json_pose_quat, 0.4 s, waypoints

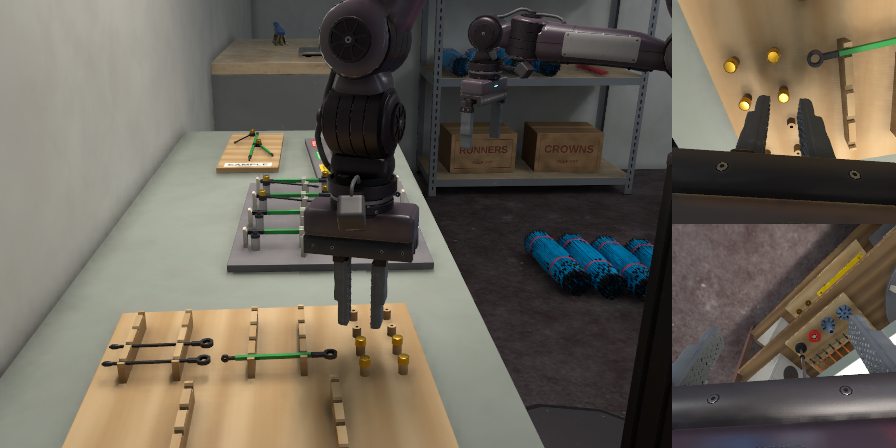R 352 -148 81, 0 0 -100, 0 100 0, 110. L 100 595 64, 0 0 -100, 90 43 0, 24. Base. Camera -298 1130 412, 59 -73 -35, -78 -63 0
{"right": {"position": [0.352, -0.148, 0.081], "rotation": [0.001, 0.000, -1.000, 0.001], "gripper": 0.110}, "left": {"position": [0.100, 0.595, 0.064], "rotation": [0.000, -0.534, -0.845, 0.000], "gripper": 0.024}, "base": [0.000, 0.000, 0.000]}

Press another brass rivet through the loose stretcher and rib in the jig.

{"right": {"rotation": [0.002, 0.000, -1.000, 0.001]}, "left": {"position": [0.101, 0.595, 0.059], "rotation": [0.001, -0.535, -0.845, -0.001]}}
